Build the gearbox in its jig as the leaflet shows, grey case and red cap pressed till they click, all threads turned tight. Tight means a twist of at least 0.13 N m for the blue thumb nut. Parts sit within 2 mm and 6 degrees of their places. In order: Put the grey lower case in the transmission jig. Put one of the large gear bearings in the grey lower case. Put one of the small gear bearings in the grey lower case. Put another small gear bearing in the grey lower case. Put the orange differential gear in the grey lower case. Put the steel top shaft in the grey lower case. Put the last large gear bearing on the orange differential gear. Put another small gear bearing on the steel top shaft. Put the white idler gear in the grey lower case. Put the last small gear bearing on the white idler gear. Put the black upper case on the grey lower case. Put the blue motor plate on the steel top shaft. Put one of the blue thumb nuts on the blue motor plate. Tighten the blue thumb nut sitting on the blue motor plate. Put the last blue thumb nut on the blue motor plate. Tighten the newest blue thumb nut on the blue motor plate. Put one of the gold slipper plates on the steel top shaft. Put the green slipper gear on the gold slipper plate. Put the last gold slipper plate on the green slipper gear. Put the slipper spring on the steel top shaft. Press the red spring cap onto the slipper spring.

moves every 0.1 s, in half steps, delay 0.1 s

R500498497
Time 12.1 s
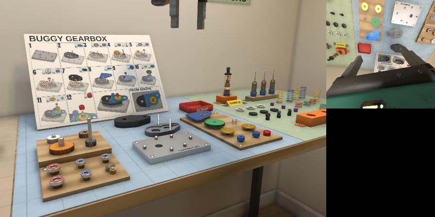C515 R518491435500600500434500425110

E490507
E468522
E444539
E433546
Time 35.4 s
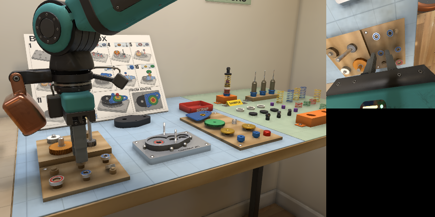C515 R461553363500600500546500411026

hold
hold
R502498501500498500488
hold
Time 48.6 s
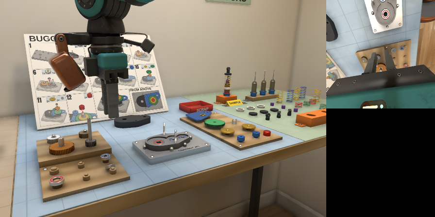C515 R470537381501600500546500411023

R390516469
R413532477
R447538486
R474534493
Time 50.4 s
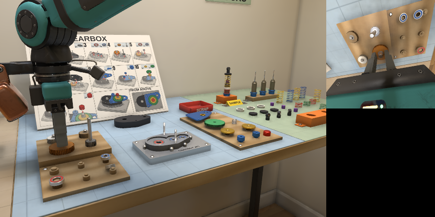C515 R447551375501600500546500411023

R503498499500502500477
hold
hold
hold
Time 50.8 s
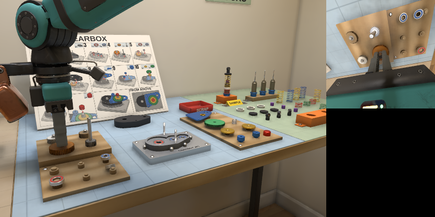C515 R447551375501600500546500411010

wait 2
R500486500
R500468500
R502438501
R504410500
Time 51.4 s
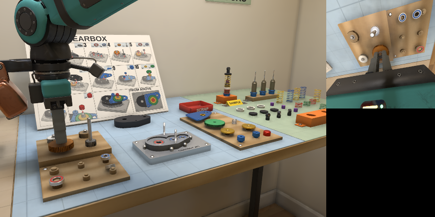C515 R447548375501600500546500411010

R509386500
R521380502
R552406509
R585444514
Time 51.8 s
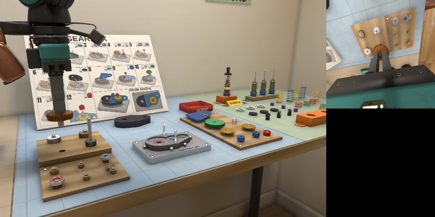C515 R449531376500600500546500411010

R611490521
R623520523
R628538523
R629544524
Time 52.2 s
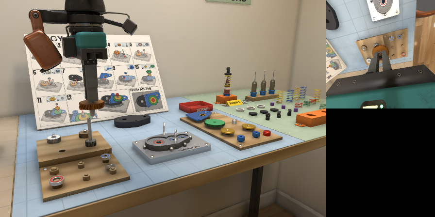C515 R466529379500600500546500411010

R629544524
R628546523
R615546521
R597544516
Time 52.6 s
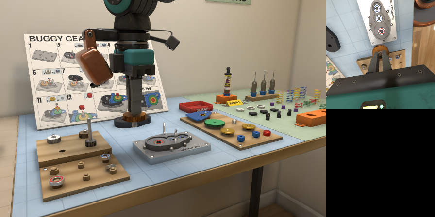C515 R488537383500600500546500411010

R563538510
R534532504
R513522502
hold
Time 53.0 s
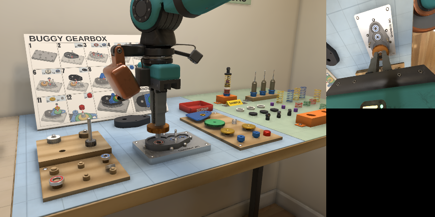C515 R498544385500600500546500411010

hold
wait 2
R501502498
R501508498
R503518499
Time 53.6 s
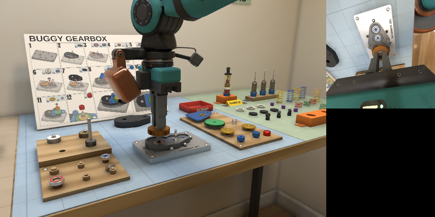C515 R498545385501600500546500411010

R503524499
R503524499
R501520498
R501512498
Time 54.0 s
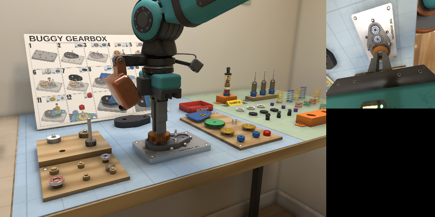C515 R498548385500600500546500411010

hold
hold
hold
R503498499500498500510
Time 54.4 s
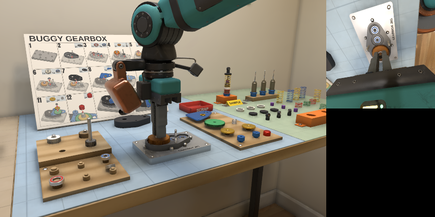C515 R498550385501600500546500411010

R503498499500498500508
hold
hold
R501496498
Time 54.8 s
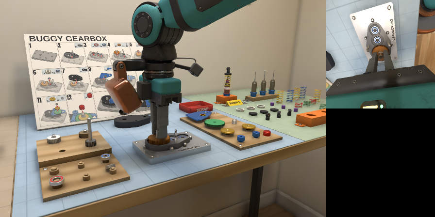C515 R498550385501600500546500411018

R501486498
R501470498
R498442499
R494418499
R470406498
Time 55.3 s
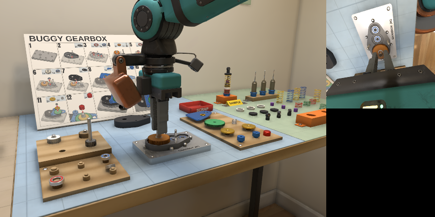C515 R498546385501600500546500411018

R442410494
R407438492
R386468490500500500503
R372492490
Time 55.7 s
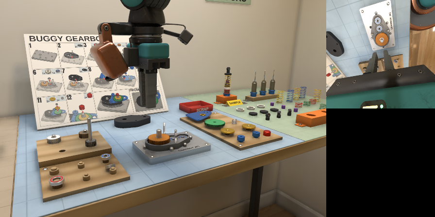C515 R490532384501600500546500411018

R370502489
R381510490
R401516491
R436522494
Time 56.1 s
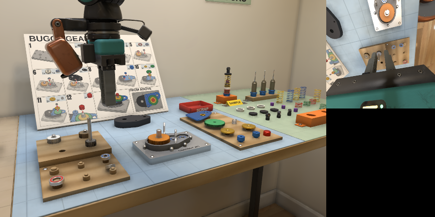C515 R469531383501600500546500411021

R468522497
R490516497
R500508500
hold
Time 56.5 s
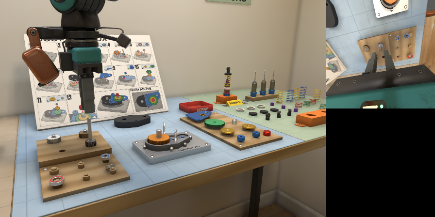C515 R460535382501600500546500411021

hold
hold
R503506499
R503516499
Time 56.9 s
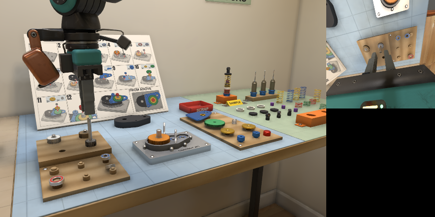C515 R460536382501600500546500411021

R503532499
R501542498
R503542499
R503532499
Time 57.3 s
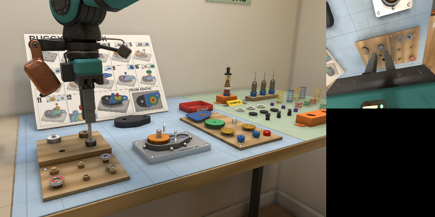C515 R460541382501600500546500411021

R502516501
hold
hold
R501500498499500502479
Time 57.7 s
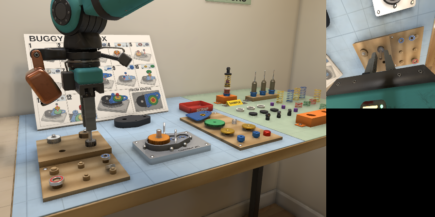C515 R460545382501600500546500411021

hold
hold
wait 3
R503488499
R506474501
